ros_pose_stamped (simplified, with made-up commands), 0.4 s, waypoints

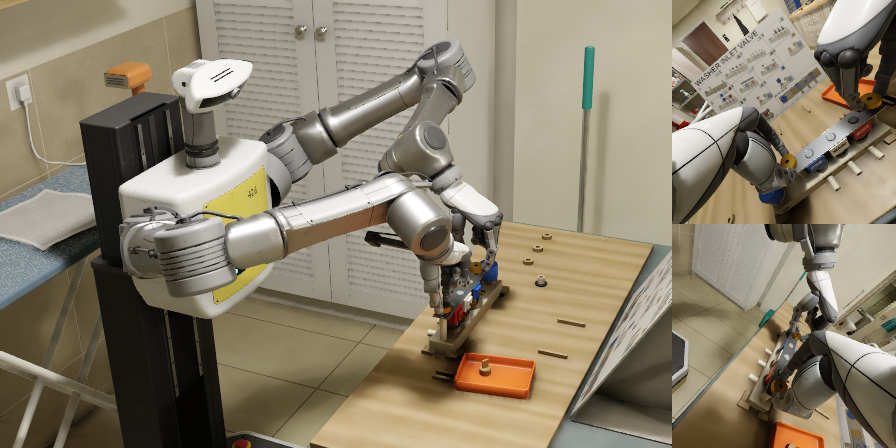R 597 -98 109, 1 4 -100, 0 100 4, 10, tips 15 32 134, 17 67 136, 7 49 67, -12 46 60. L 596 58 109, 4 -1 -100, -100 8 -4, 10, tips 16 -33 134, 17 -68 135, 7 -49 67, -11 -46 60. Base. Camera 1183 -1477 954, -45 79 -42, 88 47 -6
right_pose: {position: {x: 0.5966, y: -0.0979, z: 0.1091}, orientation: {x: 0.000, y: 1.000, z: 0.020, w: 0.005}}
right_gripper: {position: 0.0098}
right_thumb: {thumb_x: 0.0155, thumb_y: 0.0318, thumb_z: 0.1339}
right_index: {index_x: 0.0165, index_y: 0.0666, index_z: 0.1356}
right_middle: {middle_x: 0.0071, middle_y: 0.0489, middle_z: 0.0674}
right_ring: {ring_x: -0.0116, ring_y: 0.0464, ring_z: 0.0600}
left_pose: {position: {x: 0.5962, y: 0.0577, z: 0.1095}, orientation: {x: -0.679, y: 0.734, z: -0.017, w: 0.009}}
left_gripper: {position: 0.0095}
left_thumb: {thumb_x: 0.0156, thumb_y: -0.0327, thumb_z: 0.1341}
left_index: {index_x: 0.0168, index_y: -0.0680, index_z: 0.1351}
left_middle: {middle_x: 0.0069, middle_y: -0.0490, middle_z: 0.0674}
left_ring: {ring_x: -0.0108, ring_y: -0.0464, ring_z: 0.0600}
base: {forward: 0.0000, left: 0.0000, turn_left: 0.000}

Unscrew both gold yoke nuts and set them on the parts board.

right_pose: {position: {x: 0.5962, y: -0.0979, z: 0.1088}, orientation: {x: -0.141, y: 0.990, z: 0.021, w: -0.003}}
right_gripper: {position: 0.0000}
right_thumb: {thumb_x: 0.0164, thumb_y: 0.0451, thumb_z: 0.1303}
right_index: {index_x: 0.0187, index_y: 0.0518, index_z: 0.1304}
right_middle: {middle_x: 0.0070, middle_y: 0.0479, middle_z: 0.0688}
right_ring: {ring_x: -0.0116, ring_y: 0.0462, ring_z: 0.0602}
left_pose: {position: {x: 0.5963, y: 0.0568, z: 0.1098}, orientation: {x: -0.775, y: 0.632, z: -0.014, w: 0.016}}
left_gripper: {position: 0.0000}
left_thumb: {thumb_x: 0.0168, thumb_y: -0.0470, thumb_z: 0.1302}
left_index: {index_x: 0.0185, index_y: -0.0561, index_z: 0.1316}
left_middle: {middle_x: 0.0069, middle_y: -0.0477, middle_z: 0.0685}
left_ring: {ring_x: -0.0108, ring_y: -0.0463, ring_z: 0.0603}
base: {forward: 0.0000, left: 0.0000, turn_left: -0.001}
